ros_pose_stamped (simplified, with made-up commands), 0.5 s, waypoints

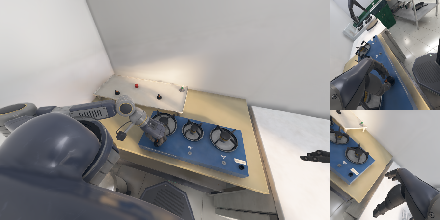R 368 -349 225, 0 0 -100, 94 34 0, 96, tips 15 -12 123, 21 106 124, 4 106 125, -13 107 122, -28 104 102. L 282 182 101, 0 1 -100, -21 98 1, 17, tips 14 -31 124, 24 -62 126, 7 -63 125, -10 -43 56, -22 -41 51. Base. Head 28 50. Camera 100 36 611, 57 30 -77, 47 -88 0
right_pose: {position: {x: 0.3678, y: -0.3493, z: 0.2252}, orientation: {x: 0.573, y: 0.819, z: -0.002, w: 0.001}}
right_gripper: {position: 0.0960}
right_thumb: {thumb_x: 0.0149, thumb_y: -0.0120, thumb_z: 0.1231}
right_index: {index_x: 0.0211, index_y: 0.1057, index_z: 0.1242}
right_middle: {middle_x: 0.0040, middle_y: 0.1063, middle_z: 0.1253}
right_ring: {ring_x: -0.0125, ring_y: 0.1067, ring_z: 0.1216}
right_little: {little_x: -0.0281, little_y: 0.1044, little_z: 0.1022}
left_pose: {position: {x: 0.2817, y: 0.1823, z: 0.1007}, orientation: {x: 0.106, y: -0.994, z: -0.003, w: 0.001}}
left_gripper: {position: 0.0166}
left_thumb: {thumb_x: 0.0144, thumb_y: -0.0311, thumb_z: 0.1240}
left_index: {index_x: 0.0245, index_y: -0.0620, index_z: 0.1259}
left_middle: {middle_x: 0.0066, middle_y: -0.0635, middle_z: 0.1251}
left_ring: {ring_x: -0.0105, ring_y: -0.0433, ring_z: 0.0556}
left_little: {little_x: -0.0219, little_y: -0.0415, little_z: 0.0508}
base: {forward: 0.0000, left: 0.0000, turn_left: 0.000}
head: {pan: 0.490, tilt: 0.873}

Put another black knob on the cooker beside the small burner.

right_pose: {position: {x: 0.3680, y: -0.3493, z: 0.2251}, orientation: {x: 0.573, y: 0.819, z: -0.002, w: 0.001}}
left_pose: {position: {x: 0.3094, y: 0.2443, z: 0.1533}, orientation: {x: 0.220, y: -0.976, z: -0.002, w: 0.000}}
left_gripper: {position: 0.0419}
left_thumb: {thumb_x: 0.0154, thumb_y: -0.0187, thumb_z: 0.1241}
left_index: {index_x: 0.0235, index_y: -0.0756, index_z: 0.1249}
left_middle: {middle_x: 0.0066, middle_y: -0.0755, middle_z: 0.1251}
left_ring: {ring_x: -0.0103, ring_y: -0.0405, ring_z: 0.0652}
left_little: {little_x: -0.0211, little_y: -0.0395, little_z: 0.0557}
head: {pan: 0.487, tilt: 0.873}
